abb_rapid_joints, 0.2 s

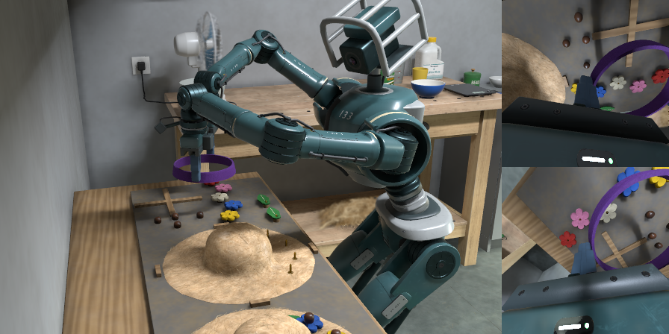R joints 129 19 -123 89 -52 76 -111, 473 -85 132, 0 0 -100, 25 97 0, 0. L joints 103 22 -89 77 -79 98 -139, 519 87 132, 1 -1 -100, -26 -97 1, 0. Torso joints 265. Base. Camera 531 1431 639, -11 -93 -34, -99 12 -2
T_ROB_R: MoveAbsJ [129.0,19.0,-122.8,89.3,-52.3,76.2,-110.9], vmax, fine, tool0;
T_ROB_R: g_MoveTo 0.0;
T_ROB_L: MoveAbsJ [103.5,21.6,-88.6,77.2,-79.2,98.2,-138.5], vmax, fine, tool0;
T_ROB_L: g_MoveTo 0.0;
Set_torso [265.4];
Set_base [0.0,0.0,0.0];

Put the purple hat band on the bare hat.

T_ROB_R: MoveAbsJ [132.1,20.2,-121.7,98.2,-51.9,73.8,-102.9], vmax, fine, tool0;
T_ROB_R: g_MoveTo 0.9;
T_ROB_L: MoveAbsJ [104.0,26.7,-88.0,87.8,-77.4,98.2,-134.0], vmax, fine, tool0;
Set_torso [266.3];
Set_base [-0.1,-0.2,0.0];
